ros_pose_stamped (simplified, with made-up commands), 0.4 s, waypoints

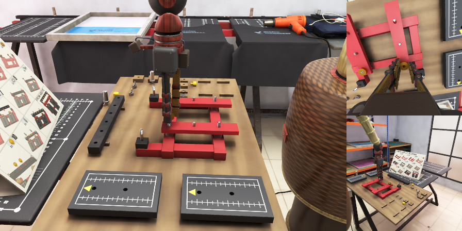R 515 110 108, 0 0 -100, 1 100 0, 25. Camera 370 729 461, 18 -85 -50, -98 -21 -1
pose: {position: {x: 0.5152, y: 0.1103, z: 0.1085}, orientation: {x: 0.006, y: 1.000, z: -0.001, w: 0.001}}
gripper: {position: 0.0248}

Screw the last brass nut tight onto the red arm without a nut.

pose: {position: {x: 0.5149, y: 0.1106, z: 0.1033}, orientation: {x: 0.006, y: 1.000, z: -0.001, w: 0.001}}
gripper: {position: 0.0155}
